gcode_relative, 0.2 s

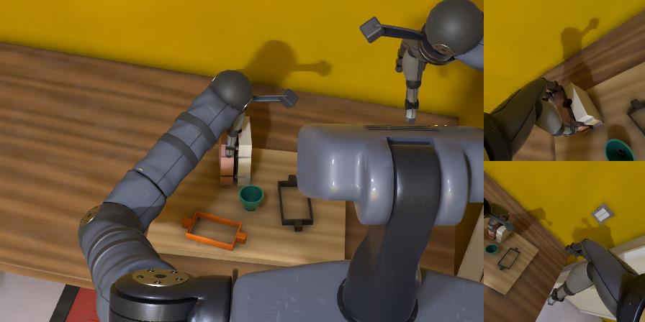R 555 -103 1165, 0 0 -100, 100 -1 0, 96, tips 15 -12 123, 21 106 124, 4 106 125, -13 107 122, -28 104 102. L 703 174 908, 0 5 -100, -100 -10 0, 74, tips 15 -5 125, 21 -94 126, 4 -94 125, -12 -88 122, -27 -90 109. Base. Camera -407 141 1961, 70 0 -71, 4 -100 4

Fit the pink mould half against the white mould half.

T2 G91 G1 X0.5 Y-4.6 Z-1.4 A0.0 B0.0 C0.0 S59.9
